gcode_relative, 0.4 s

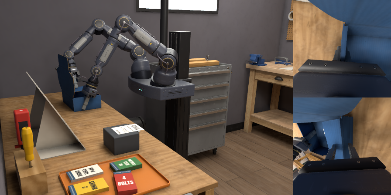R 540 -165 84, -1 50 -87, 2 -87 -50, 40. L 561 78 21, 40 2 -92, 3 -100 0, 9. Base. Camera 975 1577 494, -47 -84 -26, -88 48 1

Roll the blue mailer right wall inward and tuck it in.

T1 G91 G1 X16.6 Y5.7 Z-29.8 A-24.9 B-15.5 C-0.2 S40.0
T2 G91 G1 X-0.2 Y1.2 Z0.0 A0.0 B0.0 C0.0 S0.0
